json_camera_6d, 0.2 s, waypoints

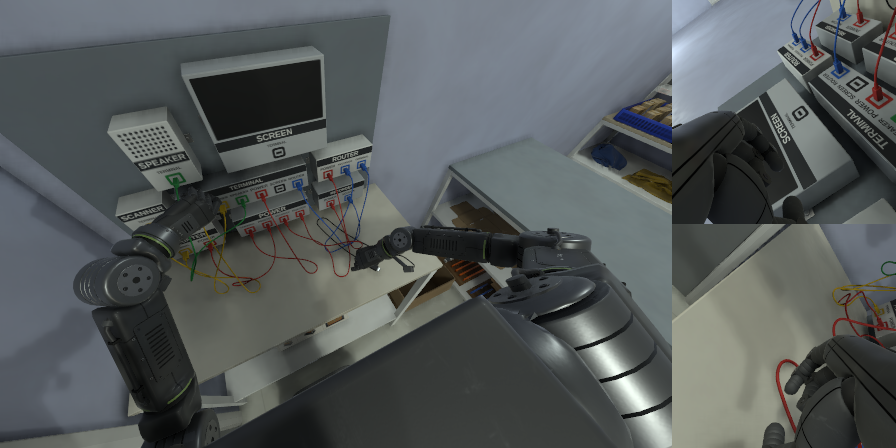R 93 147 761, -7 41 91, -95 24 -18, 16, tips 14 19 91, 14 59 92, 5 36 62, -8 34 55, -18 33 50. L -294 -50 465, -46 -58 67, -88 37 -29, 14, tips 14 -21 90, 14 -58 91, 5 -37 62, -8 -34 55, -18 -33 50. Base. Head -25 52. Camera 1575, 0 -61 -79
{"right": {"position": [0.093, 0.147, 0.761], "rotation": [0.294, 0.880, -0.372, -0.953, 0.242, -0.182], "gripper": 0.016, "thumb": [0.014, 0.019, 0.091], "index": [0.014, 0.059, 0.092], "middle": [0.005, 0.036, 0.062], "ring": [-0.008, 0.034, 0.055], "little": [-0.018, 0.033, 0.050]}, "left": {"position": [-0.294, -0.050, 0.465], "rotation": [0.083, 0.726, 0.682, -0.884, 0.370, -0.286], "gripper": 0.014, "thumb": [0.014, -0.021, 0.090], "index": [0.014, -0.058, 0.091], "middle": [0.005, -0.037, 0.062], "ring": [-0.008, -0.034, 0.055], "little": [-0.018, -0.033, 0.050]}, "base": [0.000, 0.000, 0.000], "head": [-0.434, 0.908]}

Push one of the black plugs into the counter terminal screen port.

{"right": {"position": [0.093, 0.142, 0.759], "rotation": [0.030, 0.915, -0.402, -1.000, 0.030, -0.007], "gripper": 0.017, "thumb": [0.014, 0.019, 0.091], "index": [0.014, 0.060, 0.092], "middle": [0.005, 0.036, 0.062], "ring": [-0.008, 0.034, 0.055], "little": [-0.017, 0.033, 0.050]}, "left": {"position": [-0.294, -0.050, 0.465], "rotation": [0.085, 0.727, 0.682, -0.884, 0.370, -0.285], "gripper": 0.014, "thumb": [0.014, -0.021, 0.090], "index": [0.014, -0.058, 0.091], "middle": [0.005, -0.037, 0.062], "ring": [-0.008, -0.035, 0.054], "little": [-0.018, -0.033, 0.050]}, "base": [0.000, 0.000, 0.001], "head": [-0.434, 0.908]}
